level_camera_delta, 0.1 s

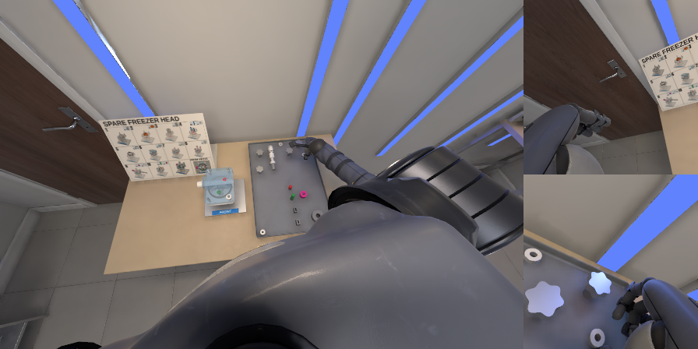R 231 760 528, 0 100 3, 19 -3 98, 19, tips 17 23 106, 17 70 108, 6 43 74, -10 40 66, -22 39 60. L -569 255 39, 0 100 0, 48 0 -88, 96, tips 15 12 123, 21 -106 124, 4 -106 125, -13 -107 122, -28 -104 102. Base. Head -29 62. Camera 791, 0 89 46, 100 0 0

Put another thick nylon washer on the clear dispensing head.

R499510500500505500500t500500500i500499500m500500500r500500499l500500500 L500500500 B500500500
